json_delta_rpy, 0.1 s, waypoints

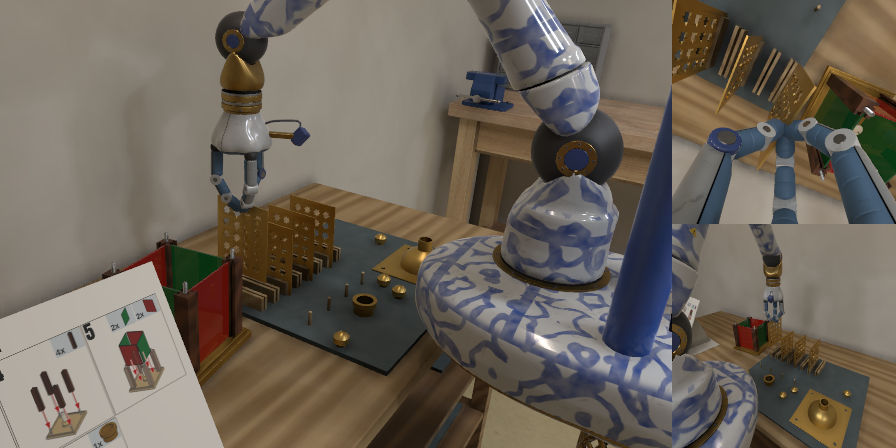R 516 129 194, 1 -1 -100, 0 100 -1, 0, tips 0 -8 146, 6 4 145, -4 4 146. Base. Camera -58 820 542, 46 -80 -39, -85 -52 6

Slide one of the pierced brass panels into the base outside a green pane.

{"arm": {"position": {"x": -6.6, "y": 35.8, "z": 68.6}, "rotation": {"roll": 0.1, "pitch": -4.4, "yaw": 3.8}, "grip": 0.17, "thumb": {"thumb_x": 0.0, "thumb_y": 22.8, "thumb_z": -15.1}, "index": {"index_x": -24.2, "index_y": -15.1, "index_z": -20.9}, "middle": {"middle_x": 24.7, "middle_y": -15.9, "middle_z": -22.4}}, "base": {"forward": 0.1, "left": -0.6, "turn_left": 0.0}}
